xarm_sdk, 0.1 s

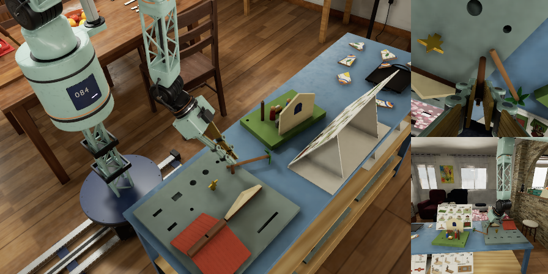R 758 185 109, 53 23 -82, -40 92 -1, 12. Camera 1349 -369 1064, -55 43 -72, 70 71 -11
arm.set_servo_cartesian([758.4, 185.4, 108.9, -179.6, 35.2, -156.2])
arm.set_gripper_position(60)

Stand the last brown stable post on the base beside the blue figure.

arm.set_servo_cartesian([758.4, 185.4, 121.9, -179.6, 35.2, -156.2])
arm.set_gripper_position(2)
